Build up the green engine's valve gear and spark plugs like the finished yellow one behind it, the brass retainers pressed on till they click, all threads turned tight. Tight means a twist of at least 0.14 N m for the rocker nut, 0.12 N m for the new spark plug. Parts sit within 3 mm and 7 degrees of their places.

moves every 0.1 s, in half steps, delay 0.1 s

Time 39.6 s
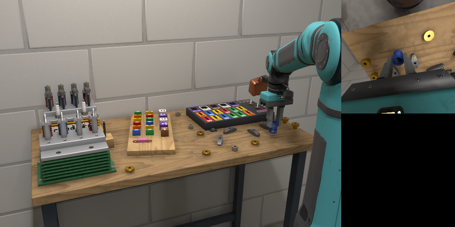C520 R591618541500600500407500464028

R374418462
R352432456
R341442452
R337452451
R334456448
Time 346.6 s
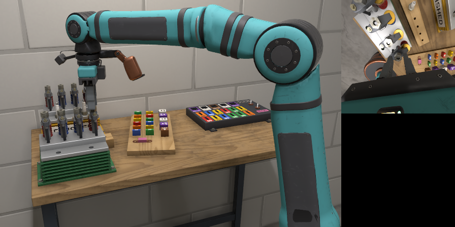C520 R439582493500600500490500599028

R472446508499442502500
R459466513499416502500
R445490515500392500500
R439508517500378500500
R434520518500372500500
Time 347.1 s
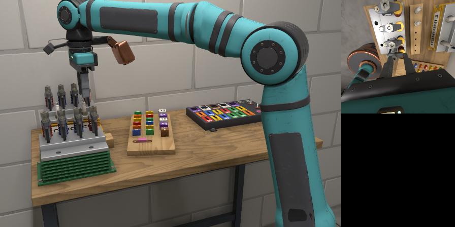C520 R432576495500600500446500584028

R434526520499368502500
R434532520499368502500
R432536519499366502500
R432538519501366502500
R432540519501366502500
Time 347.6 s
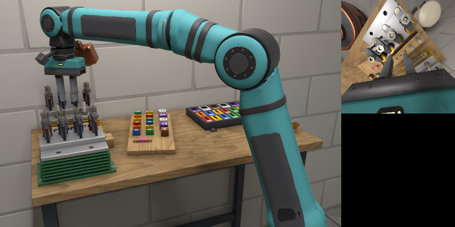C520 R418582499500600499401501511028

R434542520499368502500
R434542520499368502500
R434548520499368502500
R434552520499370502500
R440558518499380502500
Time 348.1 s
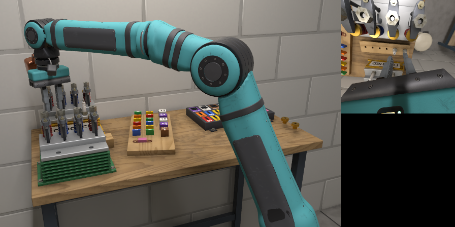C520 R403592503501600500436500423028

R447562516499394502500
R464560510499424502500
R477554506499452502500
R491538502
R498520501500490500500
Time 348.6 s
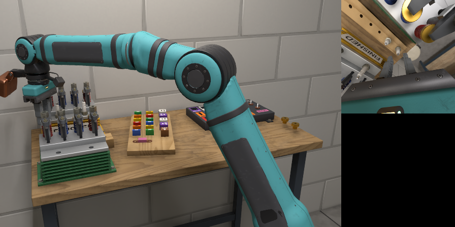C520 R396603506500600500481500402028

R502506501500496500500
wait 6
R502496501
hold
hold
R502514499499502502500
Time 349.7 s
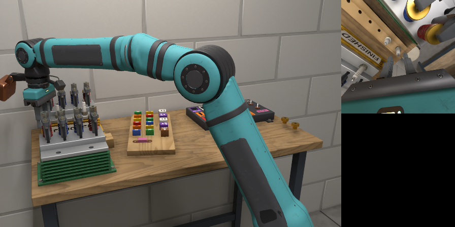C520 R396604506500600500483500401028

R502534499501504502500
R502546499
R502546499
R502532499
R502516499500500500500
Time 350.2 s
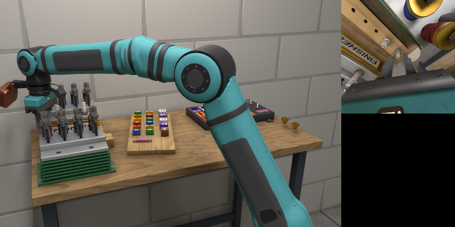C520 R396611506500600500481500402028

hold
hold
R502498501500500500472
hold
hold
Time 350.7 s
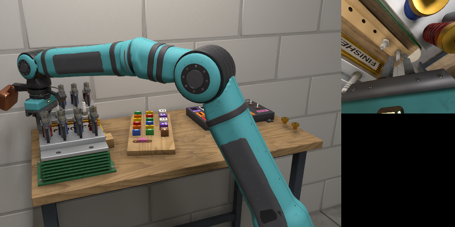C520 R396613506500600500481500402014

hold
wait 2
R502476499
R502450499
R502408499
R502372499
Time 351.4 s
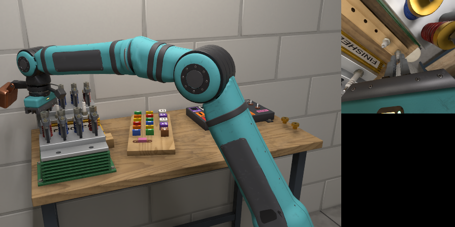C520 R396609506500600500481500402012

R502346499500498500500
R506336493500492500500
R515346479500468500500
R526362462500440500500
R538390442500408500500
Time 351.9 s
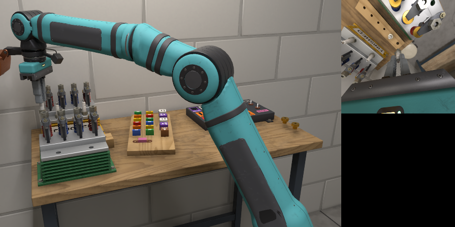C520 R396581505500600500489500401012

R546416430500386500500
R548440423498374499500
R551456419498368499500
R552468417498366499500
R552476415498364499500
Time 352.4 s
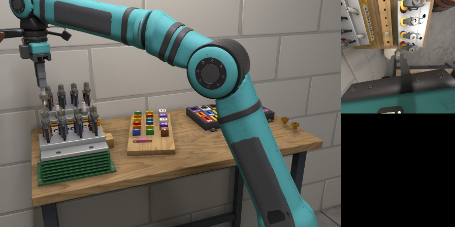C520 R404567491500600500562500422012

R552484417498362499500
R552494417498364499500
R551510419498366499500
R548526424498374499500
R540556437498396499500
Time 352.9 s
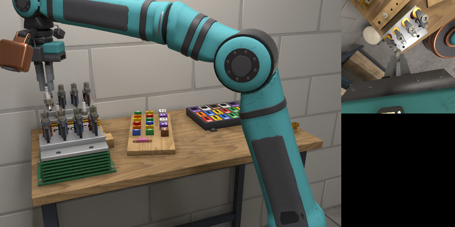C520 R414566475500600500600500502012

R531584453500422500500
R521608471500452500500
R513618485
R507606492
R503582497
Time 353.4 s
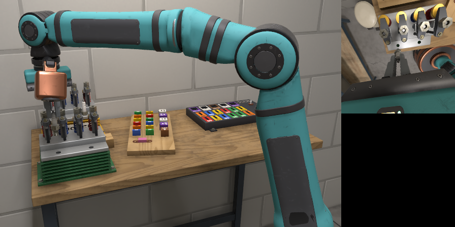C520 R418587468500600500590500544012

R502550499
hold
hold
hold
hold
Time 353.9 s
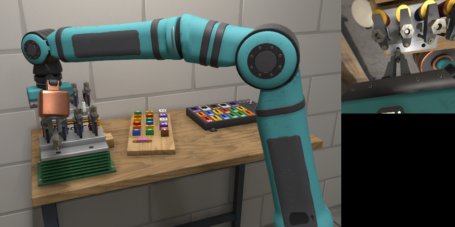C520 R418593467500600500590500544012

R502508499
R504520499
R504528499
R504528499
R502520499
hold
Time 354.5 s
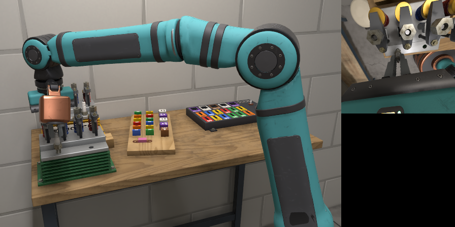C520 R418597467500600500590500544012

hold
hold
R502498499500544500500
R502498499500590500500
R502498499500628500500
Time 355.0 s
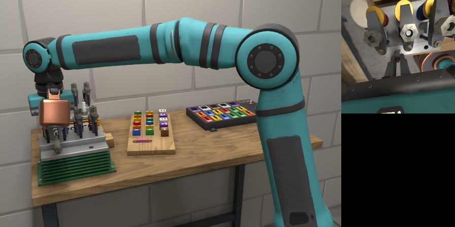C520 R418599467500600500591500541011

R502498499500642500500
R504498499500646500500
R504498499500648500500
R504498499500650500500
R504498499502650501500
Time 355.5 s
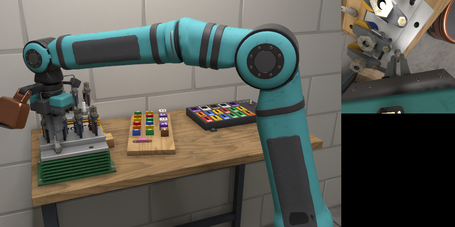C520 R418599467500600500583500444011

R504498499502650501500
R504498499502650499500
R504498499501650498500
R504498499501650498500
R504498499500650500500
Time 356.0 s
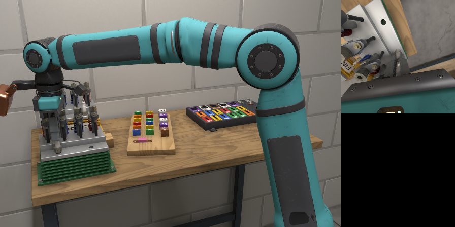C520 R418599468500600500507500400012

R504498499501652498500
R504498499501652498500
R504498499501650498500
R504498499501650498500
R505498497501650498500
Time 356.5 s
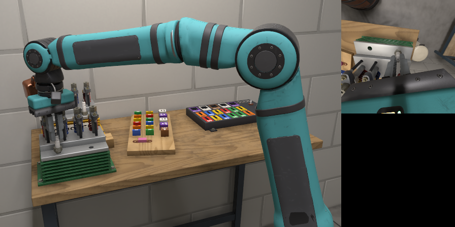C520 R418599468500600500413499450012

R505498497501650498500
R505498497501650498500
R505498497501650498500
R504498499501650498500
R502498499499650498500
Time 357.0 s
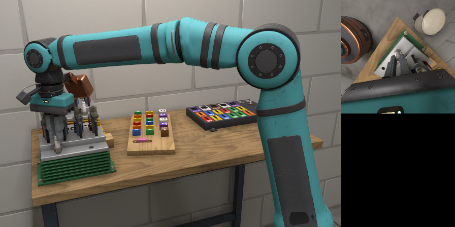C520 R418599468499600500408499538012

R502498499499650498500
R502498499499650498500
R502498499499644498500
R502496499499606498500
R502498499498562499510
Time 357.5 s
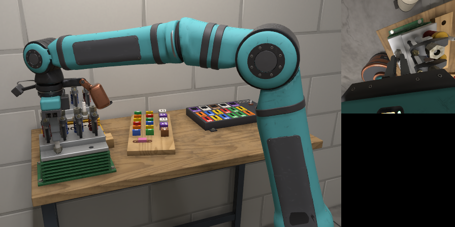C520 R418599468500600500483500598012

R502498499500526500509
R504496499500502500500
R504496499500456500500
R502496499500410500500
R502498499500372500500
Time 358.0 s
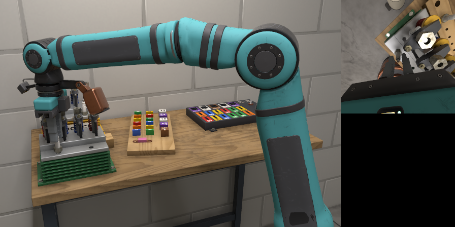C520 R418599467500600500499500600021

R502498499500356500500
R502498499499348502500
R502496499499346502500
R502496499499346502500
R502496499500346500500
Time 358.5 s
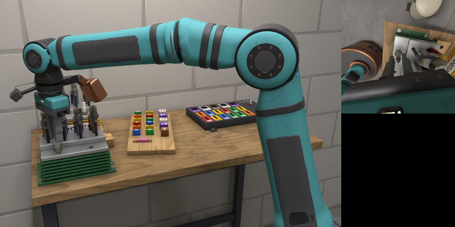C520 R418599467500600500423500564021

R502496499500346500500
R502498501500346500500
R504498501499346502500
R504496501499346502500
R504496499499346502500
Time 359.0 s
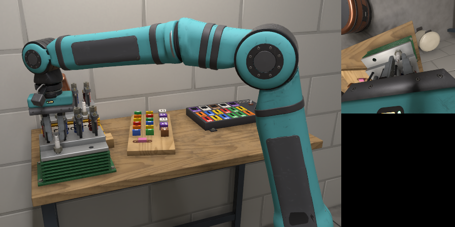C520 R418599468501600500410501456021

R502496499499346502500
R502498499499346502500
R502498499499346502500
R502496499499346502500
R502496499498346499500
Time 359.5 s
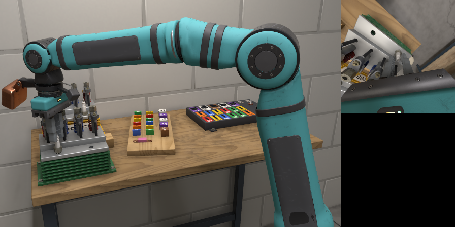C520 R418599467500600501482501402021

R502496501498346499500
R502498501498344499500
R502498501498344501500
R502498499499346502500
R502496499499346502500
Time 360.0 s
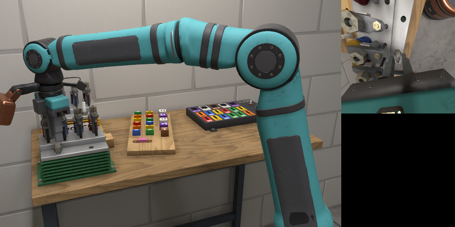C520 R418599467500600500576500435021

R502496499500346500500
R502496499500346500500
R502498499500346500500
R502498499500346500500
R502498501500354500500
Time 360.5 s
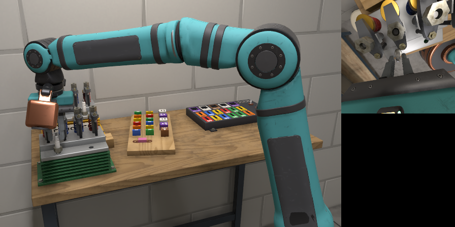C520 R418599467499600500595501532021

R502496501500392500500
R502496501501436498500
hold
hold
R502498499500498500500
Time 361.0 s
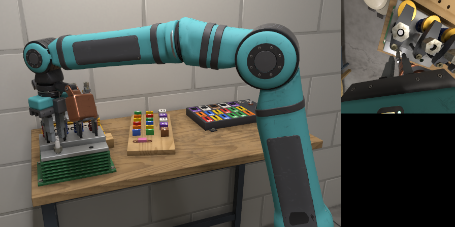C520 R418599468500600500553500585021

hold
hold
R504496499500500500480
hold
hold
hold
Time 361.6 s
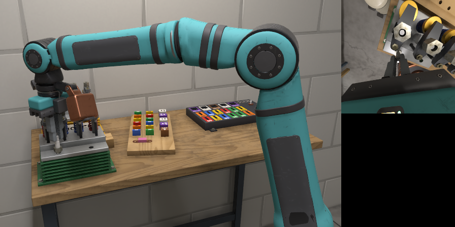C520 R418599468500600500552500585012

R502496499500508500500
R502496499500546500500
R502496499500592500500
R502496499500628500500
R502496499500644500500
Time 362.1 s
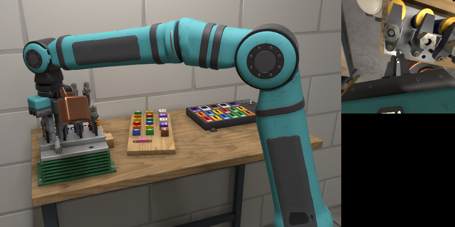C520 R418599467500600500580500560012

R502496499500650500500
R502496499500652500500
R504496499502654501500
R504496499502654501500
R504496499502654501500
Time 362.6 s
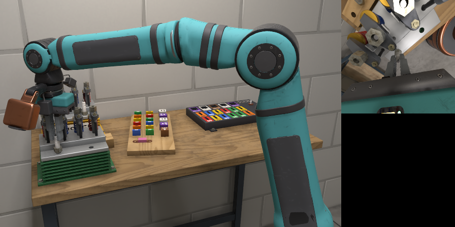C520 R418599467500600500596500473012

R504496499500654500500
R504496499500654500500
R504496499501656498500
R504496499501656498500
R504496499501654498500
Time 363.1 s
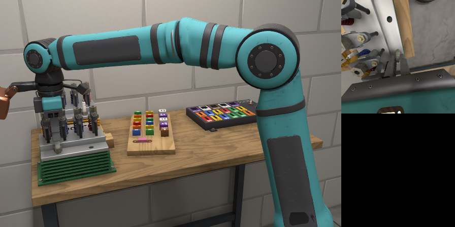C520 R418599468499600500526500403012

R504496499501654498500
R504496499502654499500
R504496499501654498500
R504496499501654498500
R504496499501654498500
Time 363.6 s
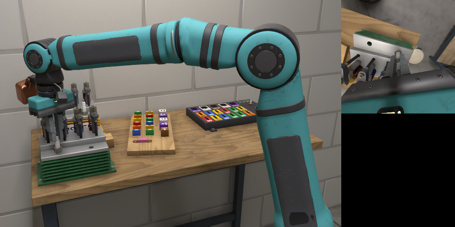C520 R418599468499600500430500429012

R505496497501654498500
R505496497501654498500
R505496497501656498500
R504496499501656498500
R504496499501654498500
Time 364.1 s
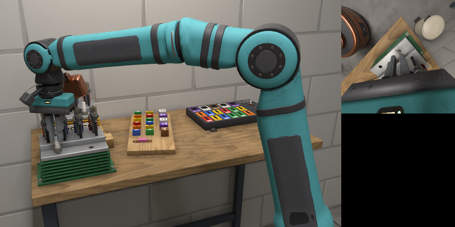C520 R418599468499600500406499535012

R502494499499654498500
R502494499499654498500
R502494499499654498500
R502494499501648498500
R502494499500608500500
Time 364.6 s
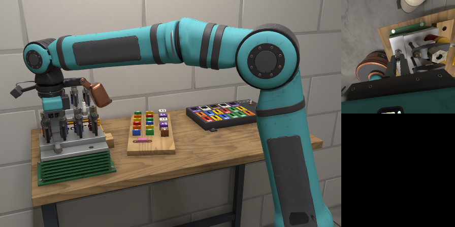C520 R418599468500600500472500596012

R502494499500564500510
R502494499498528499509
hold
hold
R502498499500492500500
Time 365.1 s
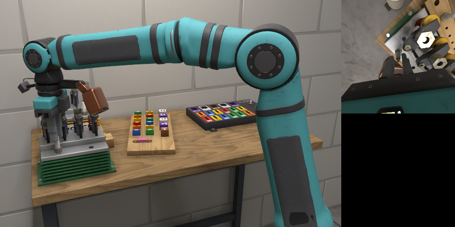C520 R418599467500600500510500599021

R504498499500452500500
R504498499500408500500
R504498499499372502500
R502498499499356502500
R502496499499350502500
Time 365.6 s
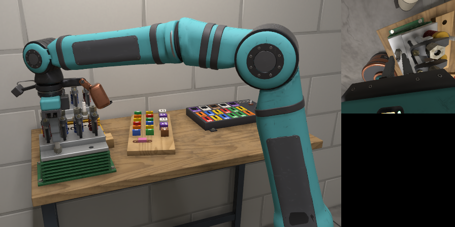C520 R418599467500600500455501589021

R502496499500346500500
R502496499500346500500
R502498499500346500500
R502498501499346502500
R502498501499346502500
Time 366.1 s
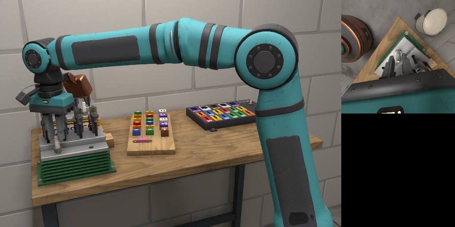C520 R418599467501600500401501517021

R502496501499346502500
R502496499499346502500
R502496499499346502500
R504496499499346502500
R504496499499346502500
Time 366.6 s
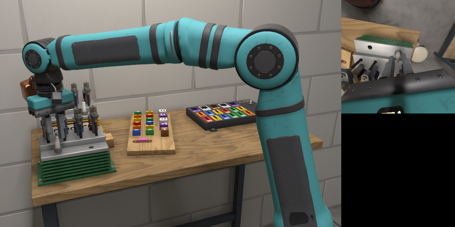C520 R418599467501600500435501424021

R502498499499346502500
R502498499499344502500
R502498501498344501500
R502496501498346499500
R502496501498346499500
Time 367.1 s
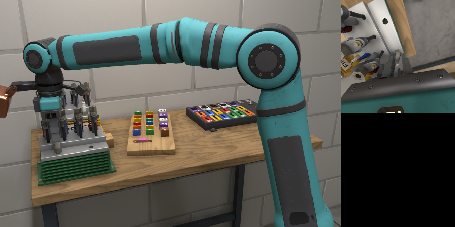C520 R418599467500600500534500406021

R502498499500346500500
R502498499499346502500
R502496499499346502500
R502496499498346499500
R502496499500346500500
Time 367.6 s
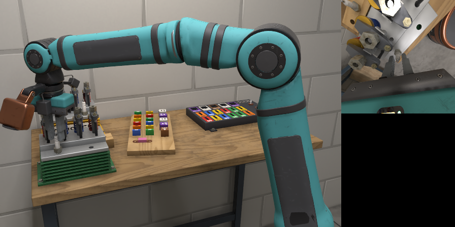C520 R418599467499600500598501481021

R502498499500346500500
R502498499500346500500
R502498501500352500500
R502498501501392498500
R502496501501436498500
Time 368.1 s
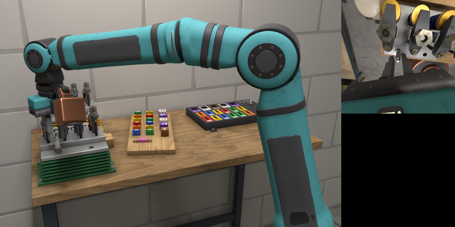C520 R418599467500600500567501574021

R502496499
hold
hold
hold
R504498499499500502480
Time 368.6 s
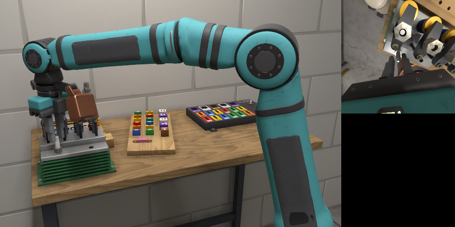C520 R418599467501600500552500585021

hold
hold
R502496499
R502496499500508500500
R502496499500546500500
R502496499500592500500
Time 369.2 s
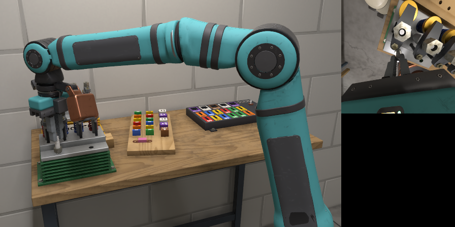C520 R418599467500600500553500585012

R502496499500628500500
R502496499500644500500
R502496499500650500500
R502496499500652500500
R502496499500654500500
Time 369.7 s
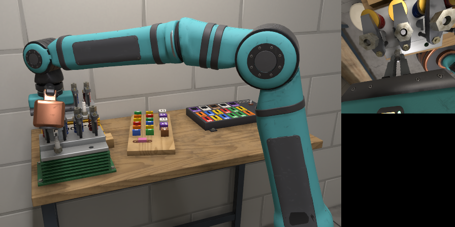C520 R418599467500600500597500525012

R504496499500654500500
R504496499500656500500
R504496499502654501500
R504496499501654498500
R504496499501654498500
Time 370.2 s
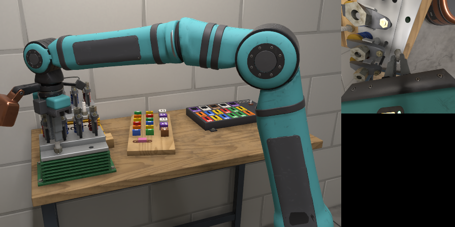C520 R418599467500600500570500429012

R504496499501654498500
R504496499502656499500
R504496499502654499500
R504496499502654499500
R504496499501654498500
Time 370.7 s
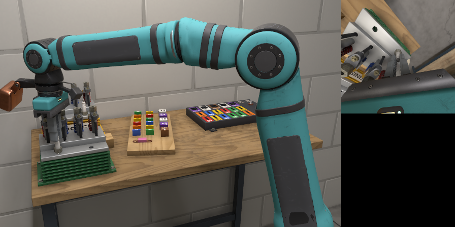C520 R418599468500600500474500403012

R504496499501654498500
R505496497501656498500
R505496497501654498500
R505496497501654498500
R505496497501654498500
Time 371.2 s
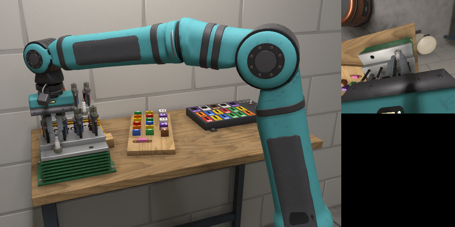C520 R418599468500600500404500474012

R505496497501654498500
R503496497501656498500
R503496497501654498500
R502494499499654498500
R502494499499654498500
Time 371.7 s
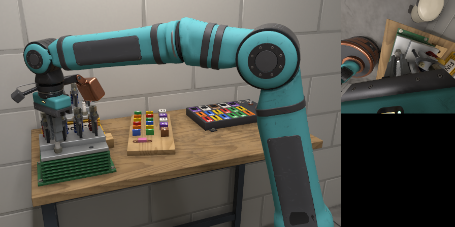C520 R418599468500600500429499570012

R502494499498648499500
R502494499500608500500
R502494499500564500510
R502494499498528499509
hold
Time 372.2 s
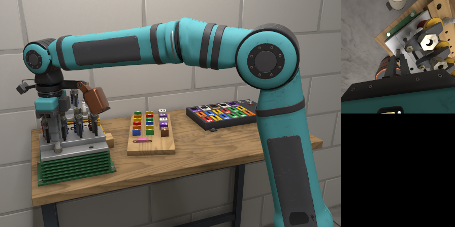C520 R418599468500600500506500600013

hold
R502498499500500500500
hold
R502498499500492500500
R502498499500454500500
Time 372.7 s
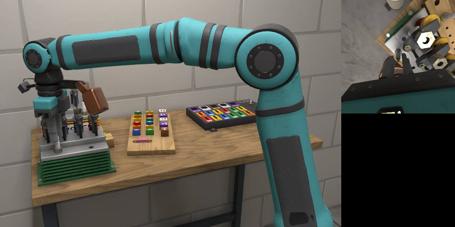C520 R418599467500600500510500599021

R502498499500408500500
R504496499499372502500
R504496499499354502500
R504496501499350502500
R502498501500346500500
